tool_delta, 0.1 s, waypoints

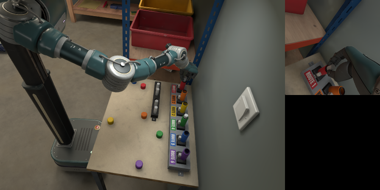R 280 653 709, 3 100 0, 92 -3 39, 10, tips 15 33 124, 24 58 126, 6 58 126, -10 43 56, -22 42 51. Base. Camera 786, 5 75 66, 100 -7 0

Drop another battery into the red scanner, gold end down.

R500500500500500500490t500511498i500494497m499493497r500500500l500500500 B499500500
